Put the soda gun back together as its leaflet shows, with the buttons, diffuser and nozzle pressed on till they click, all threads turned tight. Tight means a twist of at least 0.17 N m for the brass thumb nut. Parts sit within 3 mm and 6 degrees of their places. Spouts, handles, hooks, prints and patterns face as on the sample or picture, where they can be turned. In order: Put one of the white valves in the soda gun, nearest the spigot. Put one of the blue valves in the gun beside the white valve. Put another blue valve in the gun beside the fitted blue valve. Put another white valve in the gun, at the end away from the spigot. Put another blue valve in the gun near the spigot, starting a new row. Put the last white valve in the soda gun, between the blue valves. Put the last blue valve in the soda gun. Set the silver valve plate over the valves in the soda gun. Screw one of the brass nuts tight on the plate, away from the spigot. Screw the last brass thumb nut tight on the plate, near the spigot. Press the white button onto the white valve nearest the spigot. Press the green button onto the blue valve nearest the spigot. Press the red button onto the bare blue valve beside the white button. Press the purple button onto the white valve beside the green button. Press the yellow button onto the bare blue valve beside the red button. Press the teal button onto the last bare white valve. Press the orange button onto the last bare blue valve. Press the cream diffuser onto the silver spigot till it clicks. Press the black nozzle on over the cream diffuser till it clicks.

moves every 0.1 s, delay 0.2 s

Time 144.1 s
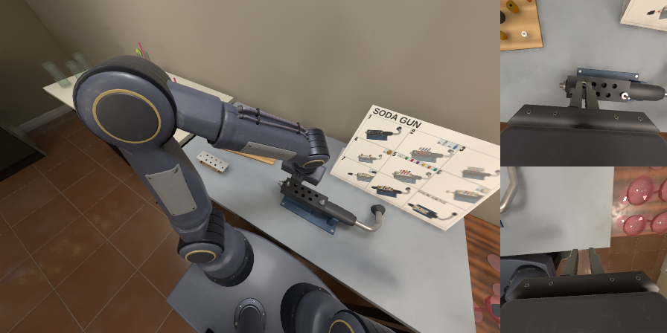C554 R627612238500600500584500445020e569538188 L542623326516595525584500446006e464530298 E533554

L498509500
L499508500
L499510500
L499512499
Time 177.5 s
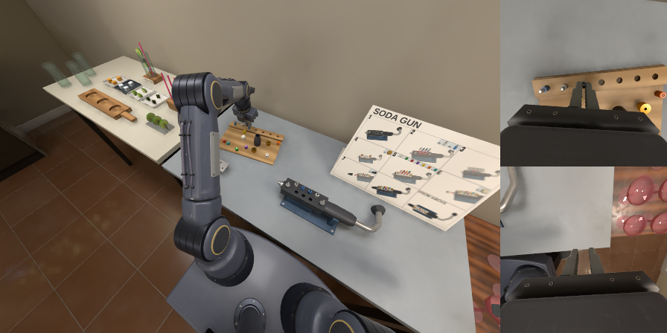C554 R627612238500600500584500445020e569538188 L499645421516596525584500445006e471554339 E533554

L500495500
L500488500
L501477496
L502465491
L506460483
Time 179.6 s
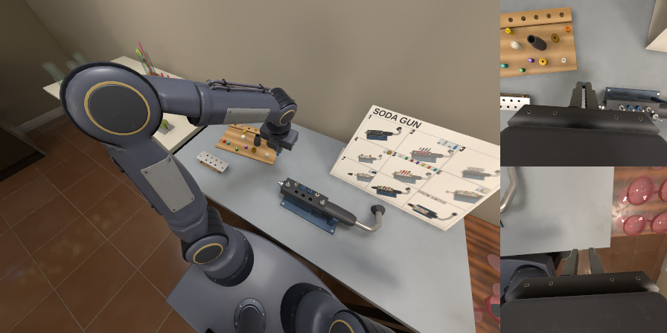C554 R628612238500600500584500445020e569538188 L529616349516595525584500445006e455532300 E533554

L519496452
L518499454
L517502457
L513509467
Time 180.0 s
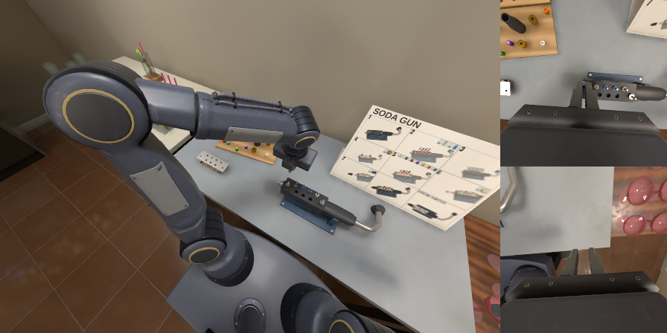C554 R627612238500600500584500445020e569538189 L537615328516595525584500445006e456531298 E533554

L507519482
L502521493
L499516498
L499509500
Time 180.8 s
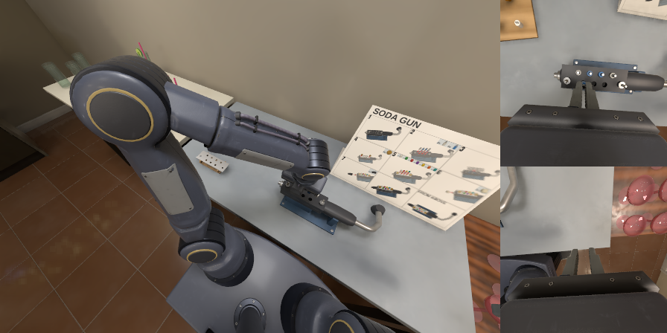C554 R627612238500600500584500445020e569538188 L541624319516596525584500445006e463531299 E533554

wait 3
L499503501
L499506501
L499508500
L499508500
L499510500
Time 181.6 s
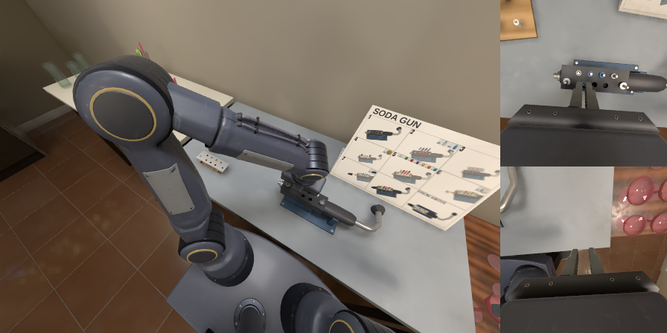C554 R627612238500600500584500445020e569538188 L541626319516596525584500445006e464531299 E533554

L499511500
L499512500
L499510500
L499504501
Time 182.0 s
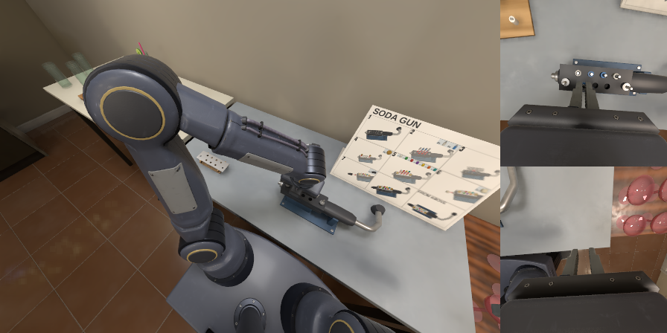C554 R628612238500600500584500445020e569538189 L541630319516596525584500445006e467531299 E533554

L499500500
hold
hold
hold
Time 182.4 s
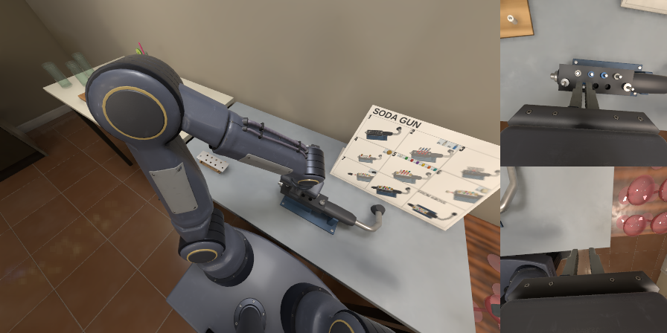C554 R627612238500600500584500445020e569538188 L541630319516596525584500445006e466531299 E533554

L499500500500500500513
hold
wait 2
L499499500
hold
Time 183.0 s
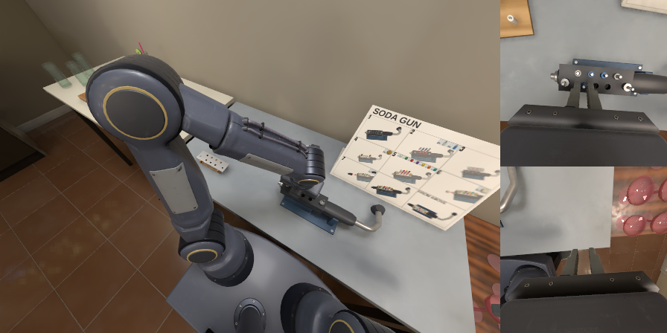C554 R627612238500600500584500445020e569538188 L541630319516596525584500445019e467531299 E533554

L499498500
L499491500
L498483501
L495476508
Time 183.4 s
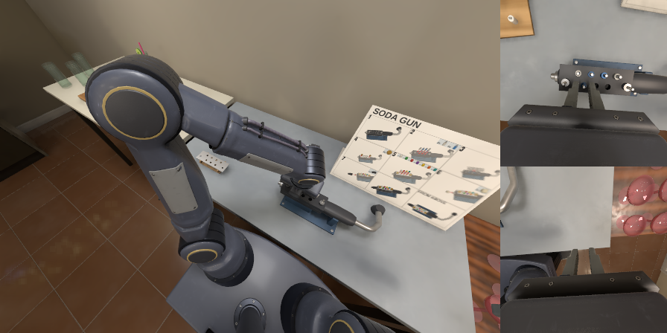C554 R627612238500600500584500445020e569538188 L541628319516596525584500445019e466531299 E533554

L490474518
L482485532
L477499542
L475505547
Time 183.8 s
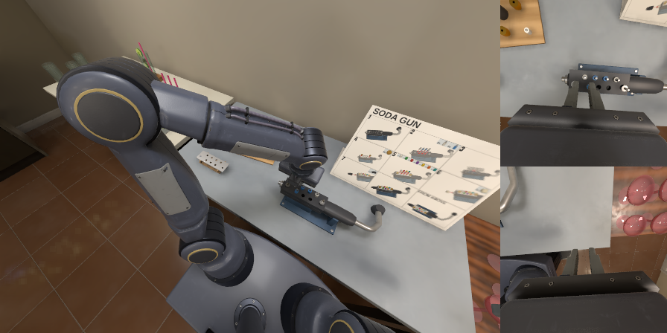C554 R627612238500600500584500445020e569538189 L537619327516596524584500445019e458531299 E533554

L474506548
L474506547
L475505546
L476505546
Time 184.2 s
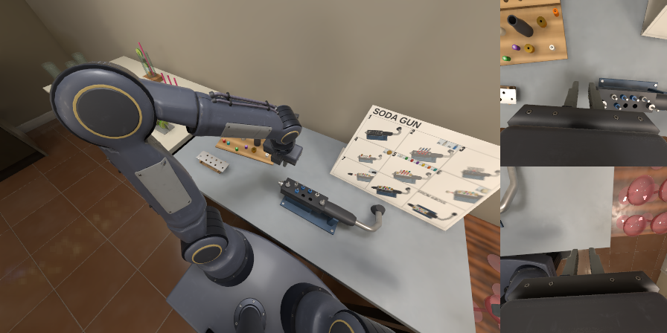C554 R627612238500600500584500445020e569538188 L526622348516596524584500445019e455532300 E533554

L475505546
L475505546
L475505546
L475506547
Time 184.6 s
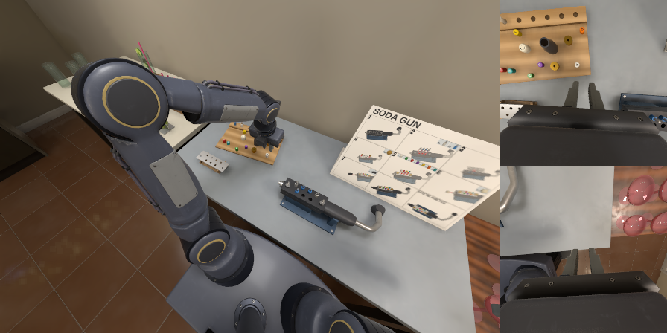C554 R627612238500600500584500445020e569538188 L516624368516596524584500445019e457533304 E533554

L475505546e513506519
L475505546
L475505546
L474505547
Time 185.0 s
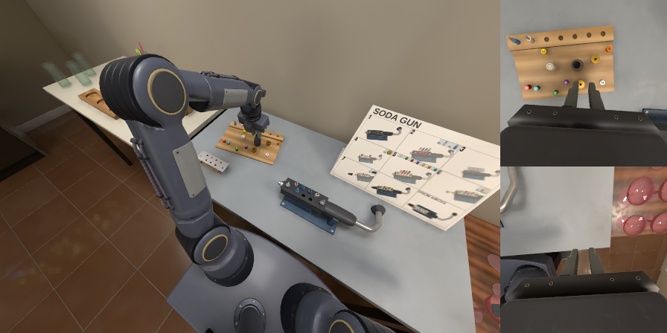C554 R627612238500600500584500445020e569538188 L505627389516596524584500445019e462536313 E533554

L475505547
L476505546
L477506544
L481513540
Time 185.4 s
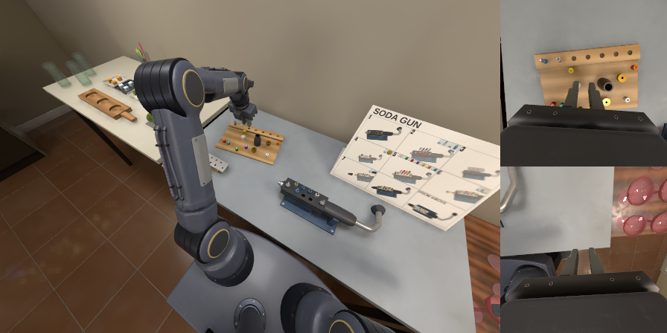C554 R628612238500600500584500445020e569538188 L495629410516596524584500445019e466543326 E533554

L488520532
L496525521
L501527510
L501521503
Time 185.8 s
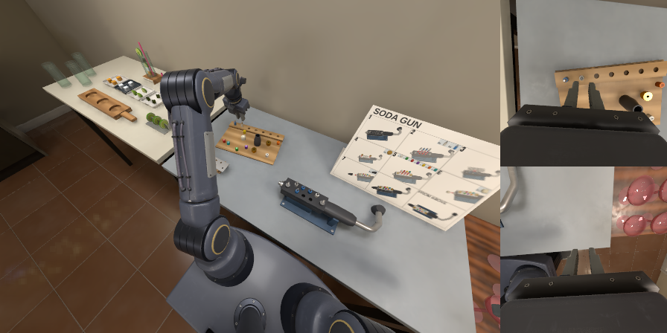C554 R627612238500600500584500445020e569538188 L490638424516596524584500445019e467553338 E533554

L500513500
L500505499
hold
hold
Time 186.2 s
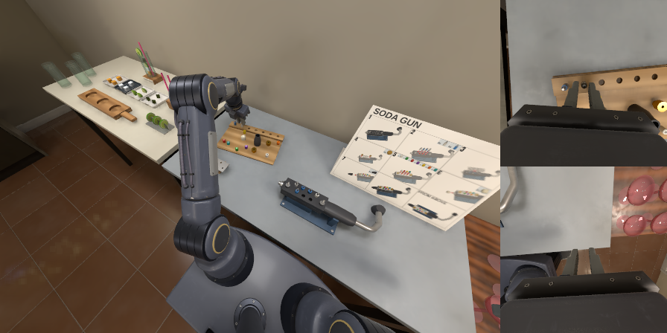C554 R627612238500600500584500445020e569538188 L490645425516596524584500445019e468555341 E533554

L499499499
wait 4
L500499499500500499481
hold
hold
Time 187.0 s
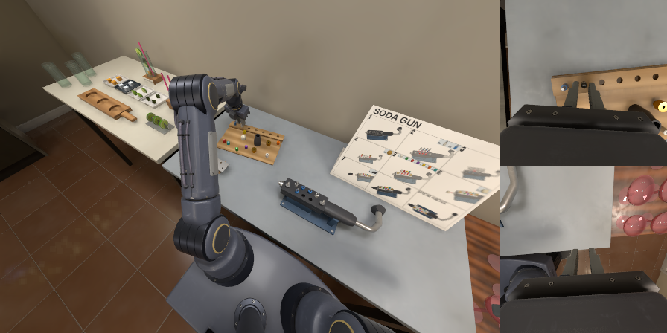C554 R627612238500600500584500445020e569538188 L490645425516596525584500445019e468555341 E533554

hold
hold
hold
L500495499
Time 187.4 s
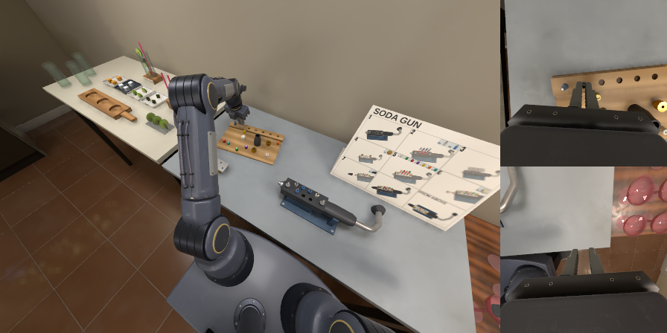C554 R627612238500600500584500445020e569538188 L490645425517596525584499445006e468555341 E533554

L500488499
L501477497
L503464492
L507460483
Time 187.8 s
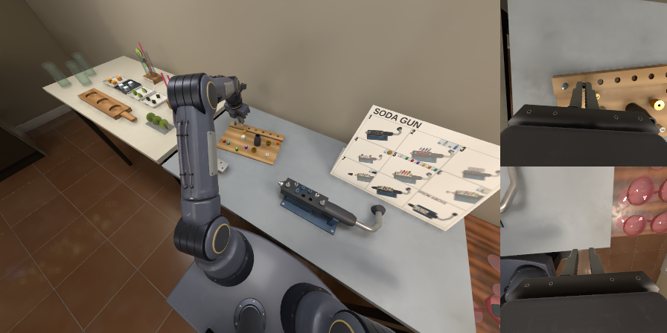C554 R627612238500600500584500445020e569538188 L490640425517595525584499445006e467553339 E533554

L513463473
L518473464
L522484457
L523491455
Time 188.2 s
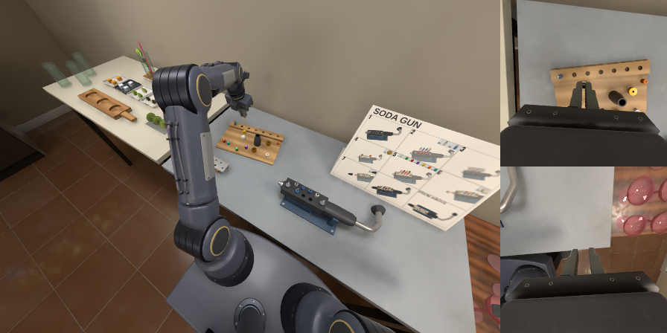C554 R627612238500600500584500445020e569538188 L496625414517595525584500445006e466544328 E533554

L523493455
L523493454
L523494454
L523494455
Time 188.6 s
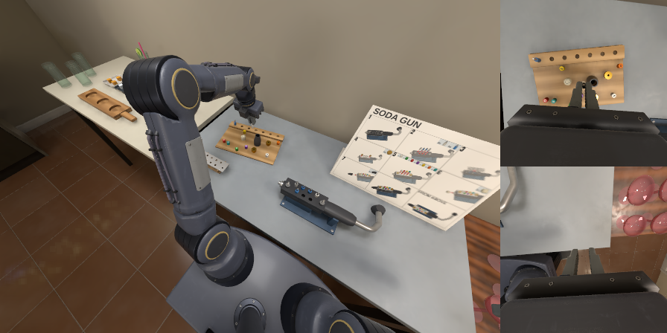C554 R627612238500600500584500445020e569538188 L506621394517595525584500445006e463536315 E533554

L523494454
L523494454
L523494454
L522494455
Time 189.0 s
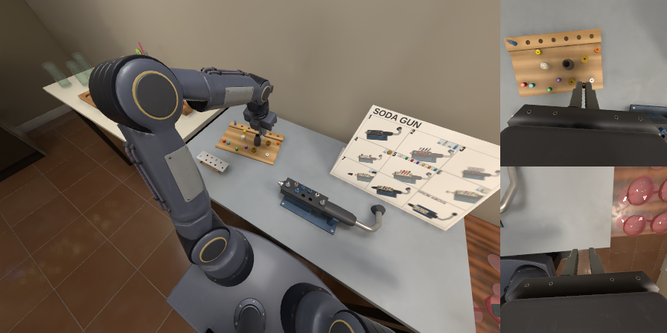C554 R628612238500600500584500445020e569538188 L516619374517595525584500445006e459533305 E533554

L523494455
L522494455
L522494455
L523495454
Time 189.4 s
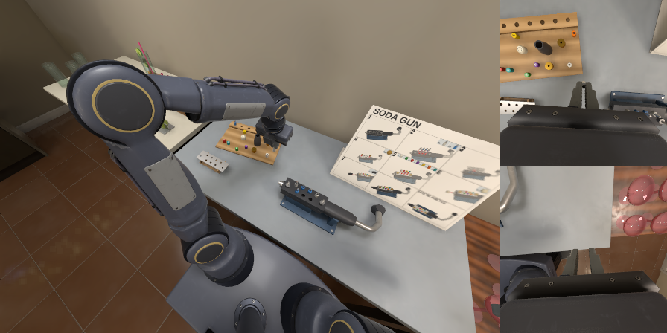C554 R627612238500600500584500445020e569538188 L526617354517595525584500445006e455532300 E533554

L523495455
L524496453
L523497454
L522499456
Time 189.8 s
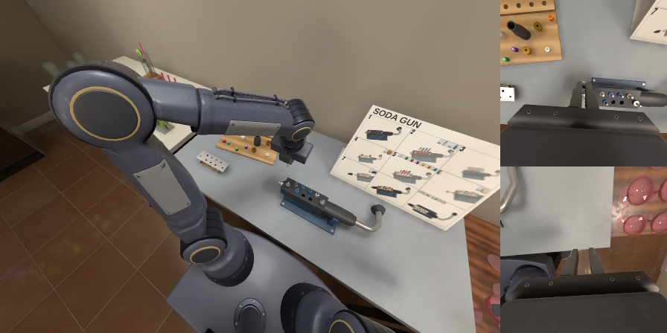C554 R627612238500600500584500445020e569538188 L537615334517595525584500445006e457531299 E533554

L521502459
L516509467
L508519482500500500500
L503522493
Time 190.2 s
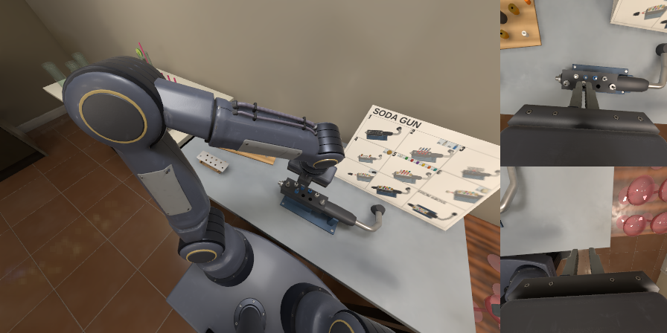C554 R627612238500600500584500445020e569538189 L546616317516595525584500445006e464530298 E533554

L500517499
L499510500
hold
hold
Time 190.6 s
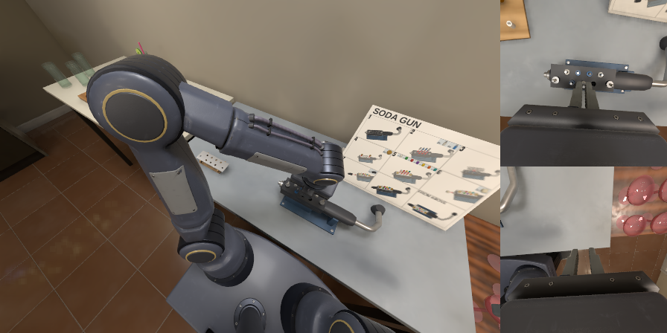C554 R627612238500600500584500445020e569538188 L547624315516595525584500445006e468530298 E533554

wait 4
L499503500
L498506500
L498508500
L499508500
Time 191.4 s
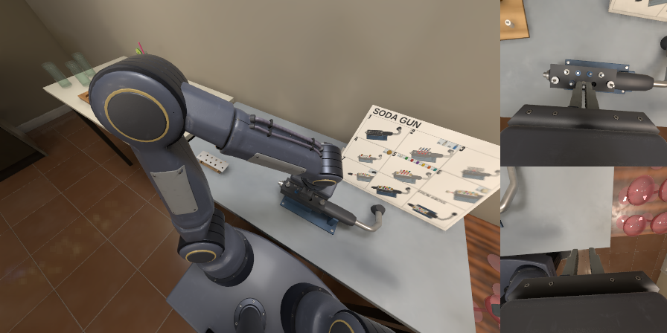C554 R627612238500600500584500445020e569538188 L547625315516595525584500445006e469530298 E533554

L499509500
L499511500
L499512500
L499510500e507499497
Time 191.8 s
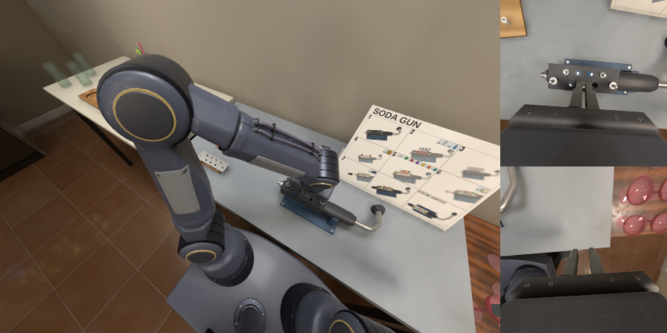C554 R628612238500600500584500445020e569538189 L547628315517595525584500445006e471530299 E533554

L499503500
L499500500
L499499500
hold
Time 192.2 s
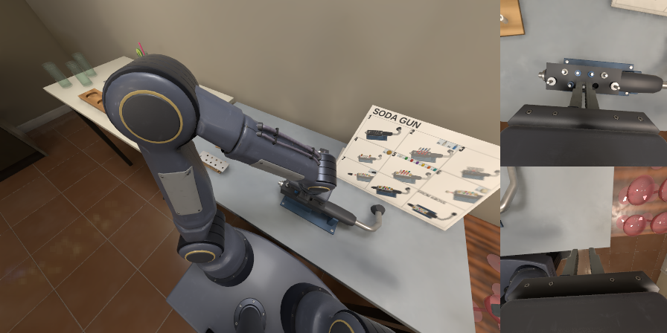C554 R627612238500600500584500445020e569538189 L547630315517595525584500445006e472530298 E533554

hold
L499499500500500500513
hold
hold
hold
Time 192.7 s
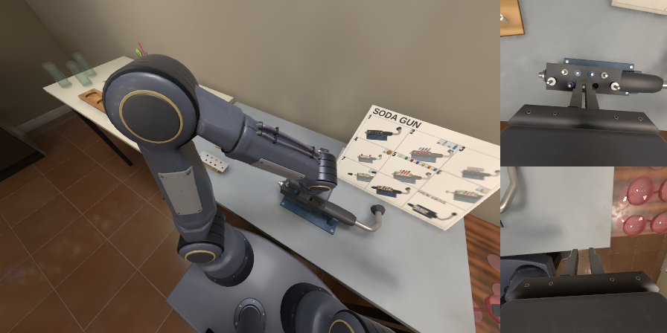C554 R627612238500600500584500445020e569538188 L546630315516596525584500445006e472530298 E533554

hold
hold
L499495500
L499487500
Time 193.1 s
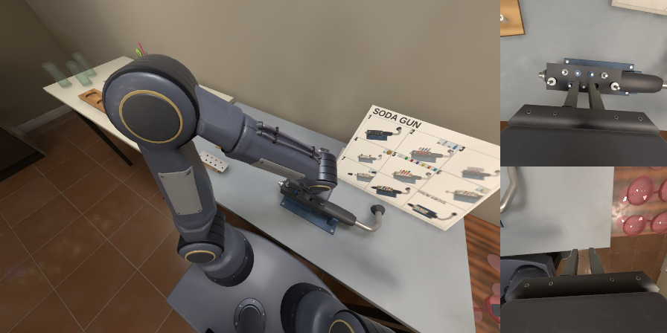C554 R627612238500600500584500445020e569538188 L546630315516595525584500445019e472530298 E533554

L496479504
L490474513
L483480525
L476493536
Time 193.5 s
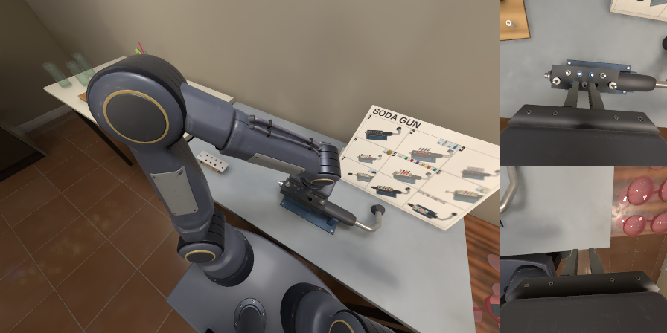C554 R627612238500600500584500445020e569538189 L545621318516595525584500445019e465530298 E533554

L473502543
L471505546
L471505545
L471505545
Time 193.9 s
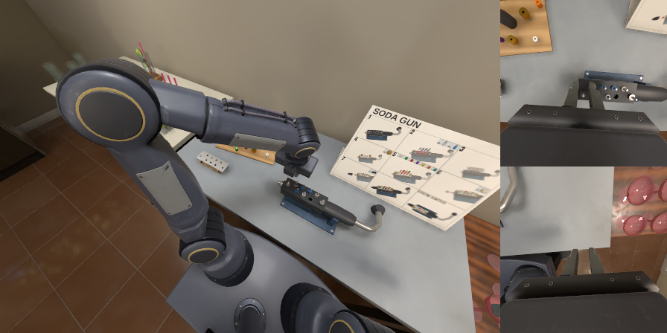C554 R627612238500600500584500445020e569538188 L534621336516596524584500445019e457531299 E533554

L471505544
L471505545
L471504545
L471504545
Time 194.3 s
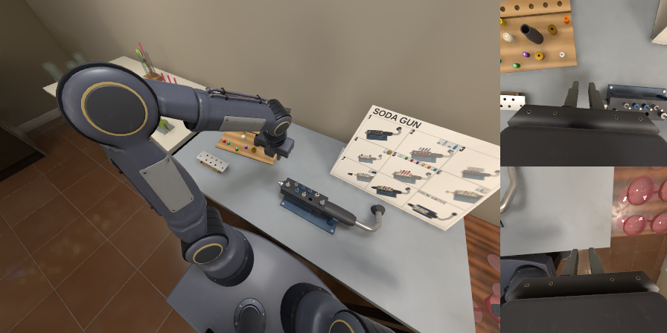C554 R628612238500600500584500445020e569538188 L522623356516596524584500445019e455532301 E533554

L472505544
L472505544
L471505546
L471504546
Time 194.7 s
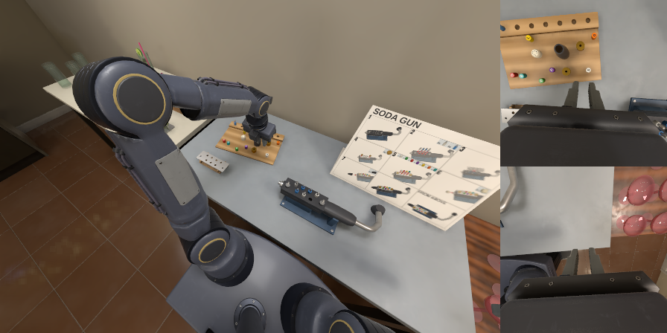C554 R627612238500600500584500445020e569538188 L510625376516596524584500445019e458533306 E533554

L471504545
L471505545
L471505545
L471505545
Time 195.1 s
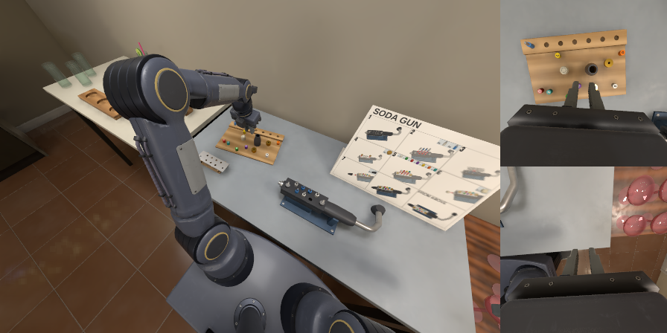C554 R627612238500600500584500445020e569538188 L497628396516596524584500445019e462537316 E533554

L470504545
L472504543
L476509541
L482517536
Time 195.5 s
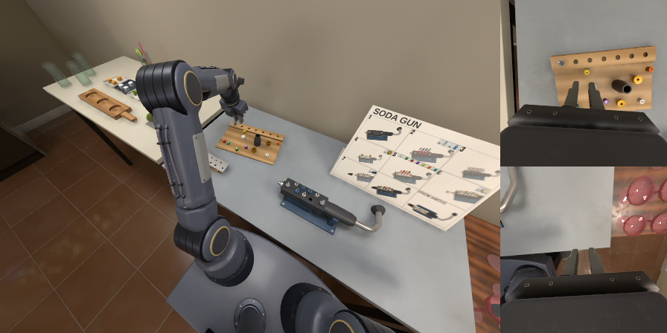C554 R628612238500600500584500445020e569538188 L485630416516596524584500445019e463545330 E533554

L490523527
L497527516
L501524507
L501518502
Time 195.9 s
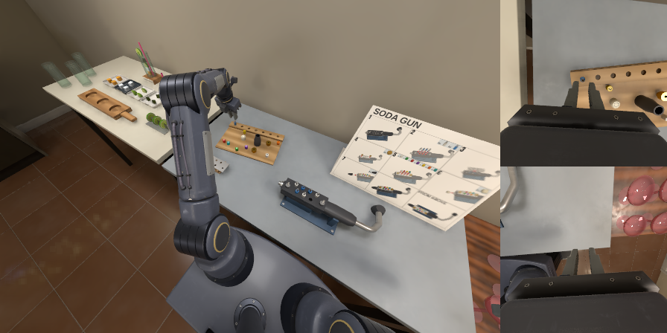C554 R627612238500600500584500445020e569538188 L480640428516596524584500445019e464556341 E533554

L501509499
hold
L500500499
hold
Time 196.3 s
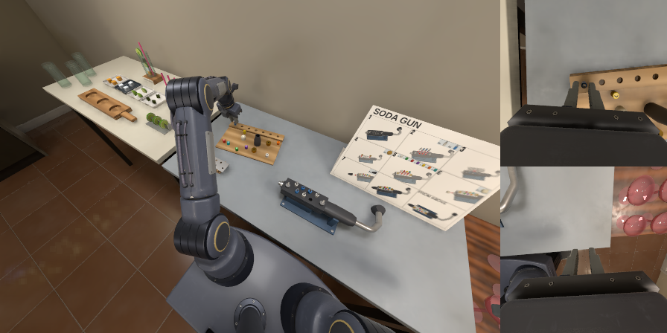C554 R627612238500600500584500445020e569538188 L481645429516595525584500445019e464558343 E533554

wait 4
L500499499500500500481
hold
hold
L499499499
hold
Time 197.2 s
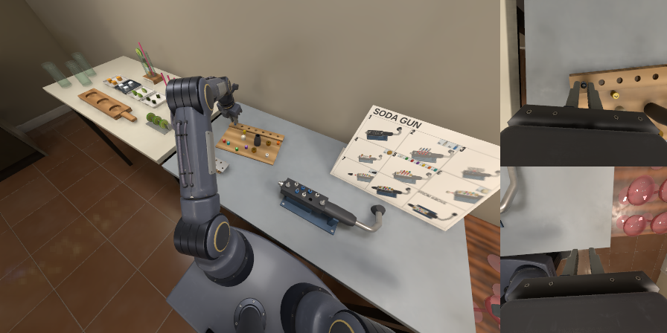C554 R627612238500600500584500445020e569538188 L481645429516596525584500445006e465558343 E533554

hold
L500494499
L500487499
L501476497
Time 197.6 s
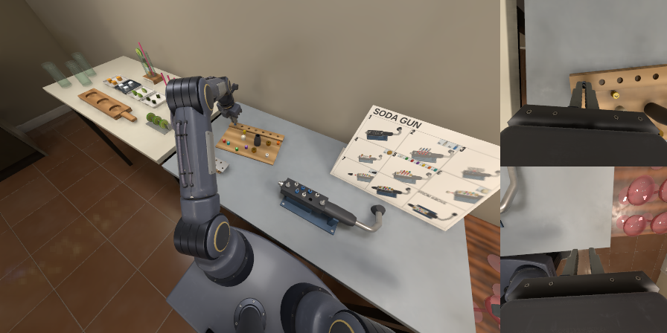C554 R627612238500600500584500445020e569538188 L481644429516596525584500445006e464557342 E533554

L504464492
L510460483
L516463472
L521474464
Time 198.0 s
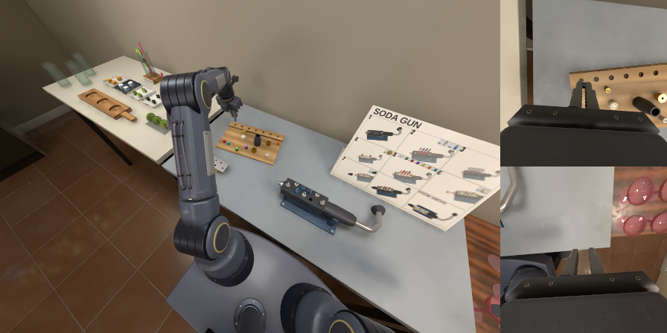C554 R627612238500600500584500445020e569538188 L483631425516595525584500445006e464551336 E533554

L524485459
L526491456
L527494455
L527494456
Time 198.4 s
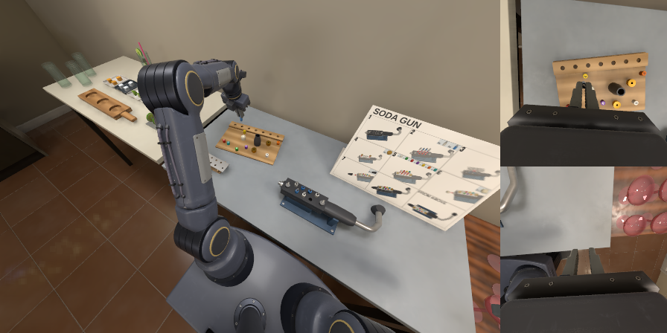C554 R627612238500600500584500445020e569538188 L493623408516595525584500445006e463540322 E533554

L527494456
L526494456
L526494455
L526494455
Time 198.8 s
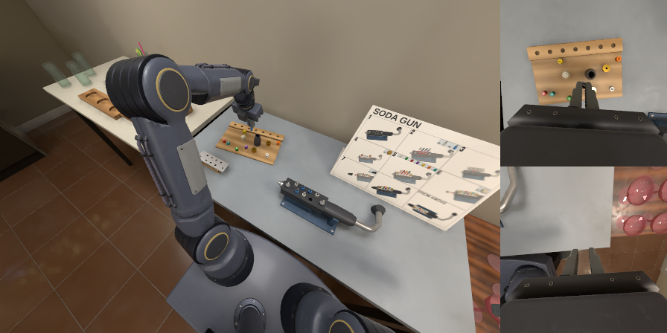C554 R628612238500600500584500445020e569538188 L505621389516595525584500445006e460535311 E533554

L526494455
L527494455
L527494455
L526494456
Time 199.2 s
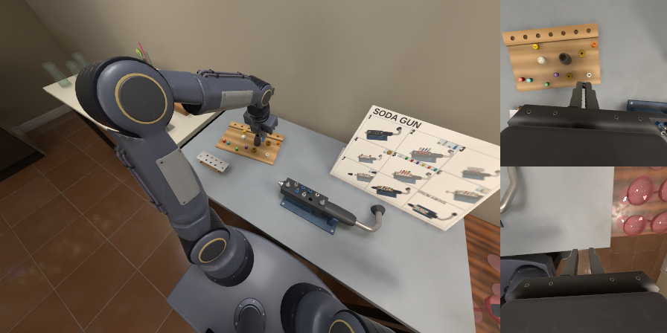C554 R628612238500600500584500445020e569538188 L517618369516595525584500445006e456533303 E533554

L526494456
L527495455
L527495455
L526496455
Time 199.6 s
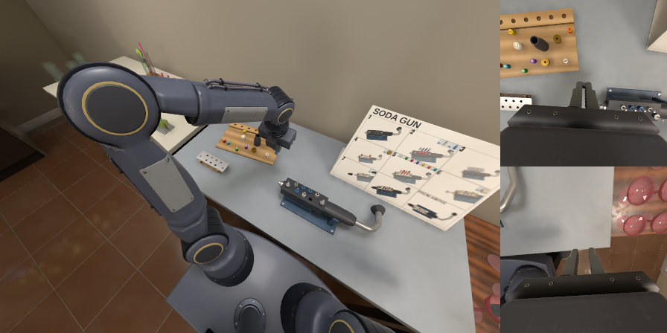C554 R628612238500600500584500445020e569538188 L529616350516595525584500445006e455532300 E533554

L526497456
L527498456
L527498455
L526500457
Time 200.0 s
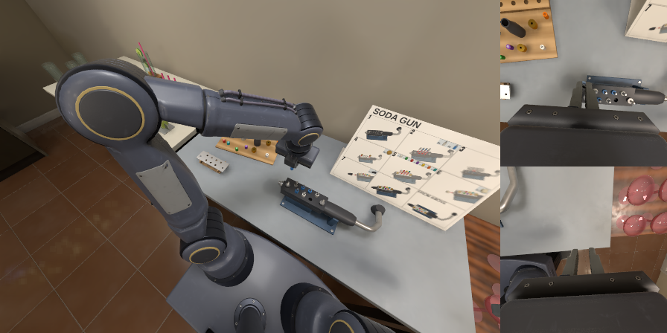C554 R627612238500600500584500445020e569538188 L541615331516595525584500445006e460531299 E533554

L525502458e524497493
L519509468
L510519482
L503522493
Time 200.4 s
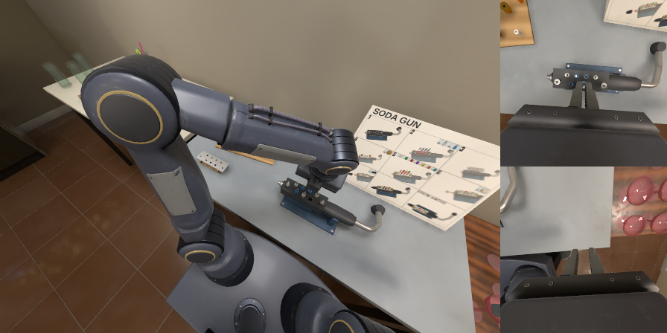C554 R627612238500600500584500445020e569538189 L551616314516595525584500445006e469530297 E533554

L499517498
L498510500
hold
hold
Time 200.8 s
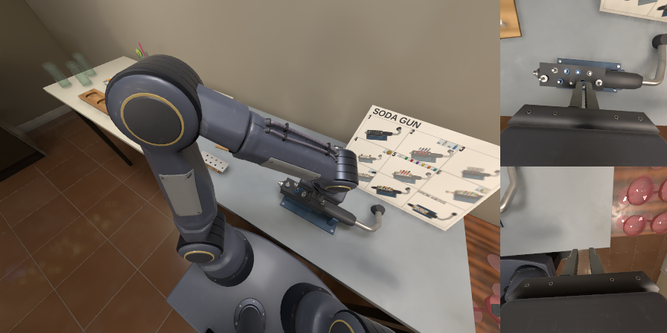C554 R627612238500600500584500445020e569538188 L552624311516596525584500445006e474530297 E533554

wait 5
L499503500
L499506500
L499508500
L499508500
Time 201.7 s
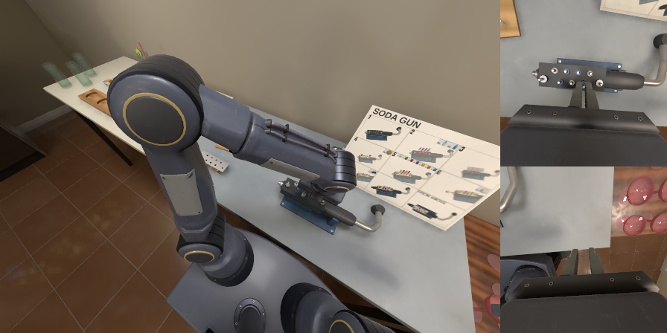C554 R627612238500600500584500445020e569538189 L552625312516596525584500445006e475530297 E533554

L499509500
L499511500
L499512500
L499510500
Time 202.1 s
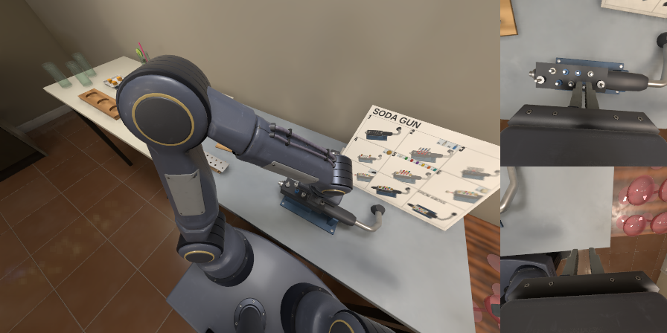C554 R628612238500600500584500445020e569538189 L552628312516595525584500445006e477530297 E533554

L499504500
L499500500
L499499500
hold
